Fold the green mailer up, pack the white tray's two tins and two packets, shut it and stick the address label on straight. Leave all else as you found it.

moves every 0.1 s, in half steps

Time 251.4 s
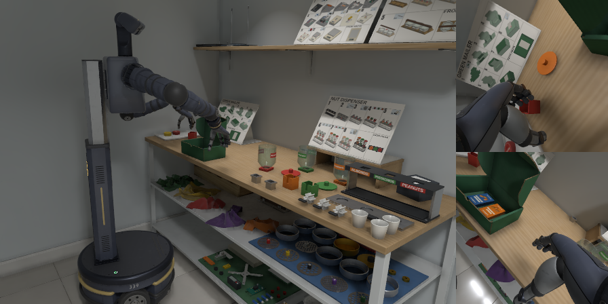C516 R489616683489599508555500584096t515488623i521606624m504606626r488607622l472603603e453540590 L432619829481595526407491465067t515494624i521413625m504412625r488411622l473411609e342595804

L482506639508516507500e503500502
L472506637507516504500e502500501
L462504633506516501500e503500499
L454504627507514497500e503500499
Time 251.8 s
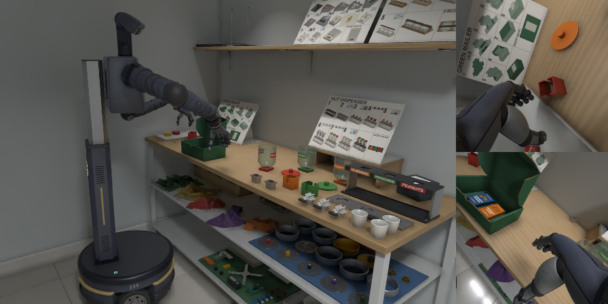C516 R489616683489599508555500584096t515488623i521606624m504606626r488607622l472603603e453540590 L425620859482593532403490476067t515494624i521413625m504412625r488411622l473411609e343595805

L450506615509510493500e501502498
L445506603509508493500e501502498
L445506588509508493500e501502498
L450508572509506493500e501502498
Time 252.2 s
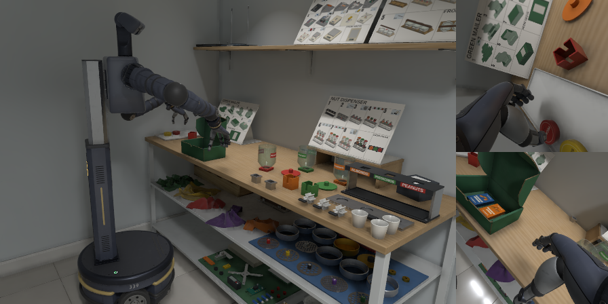C516 R489616683489599508555500584096t515488623i521606624m504606626r488607622l472603603e453540590 L414622881489592537402496482067t515494624i521413625m504412625r488411622l473411609e344595805

L456508558509504493500e501500498
L465506542508502495500e501500498
L476504528
L489502514503500499500
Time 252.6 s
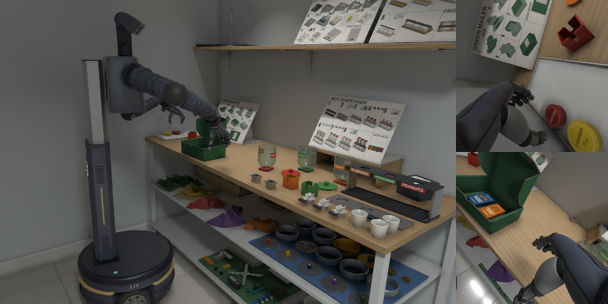C516 R489616683489599508555500584096t515488623i521606624m504606626r488607622l472603603e453540590 L407623890493591541401500483067t515494624i521413625m504412625r488411622l473411609e344595805

hold
hold
hold
L498528508
L496556519
